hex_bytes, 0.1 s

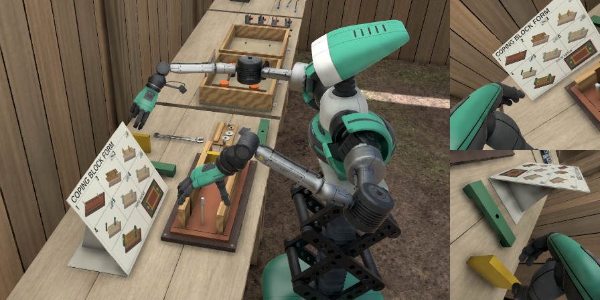R -301 1015 1666, -43 90 7, -15 0 -99, 36, tips 15 21 124, 24 72 125, 6 72 126, -10 40 66, -21 39 59. L -30 866 1040, 0 100 0, 98 0 -20, 96, tips 15 12 123, 21 -106 124, 4 -106 125, -13 -107 122, -28 -104 102. Base. Camera 1148, 1 56 83, 100 -3 0

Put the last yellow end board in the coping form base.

83781184F8008008009F7800800800800800800800800800800800800800800800800800800800800800000800800800800800800800800800800800800800800800800800800
